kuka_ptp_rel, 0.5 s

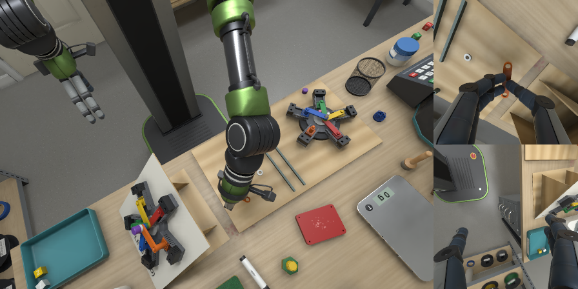R joints 0 -43 129 0 -109 0, 191 -222 219, 29 0 -96, 96 0 29, 126, tips 0 -75 146, 12 74 147, -12 74 147. L joints -22 25 41 34 -40 122, 563 -11 88, -3 4 -100, 52 -85 -5, 0, tips 0 8 145, 12 -8 147, -12 -8 147. Torso joints 823. Base. Camera 685 -86 697, -40 15 -90, 50 86 -8

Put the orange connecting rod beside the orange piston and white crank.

R: PTP_REL {A1 0.05, A2 0.15, A3 -0.03, A4 0.00, A5 -0.13, A6 -0.06}
L: PTP_REL {A1 13.12, A2 -3.07, A3 7.17, A4 3.42, A5 -31.91, A6 -37.68}
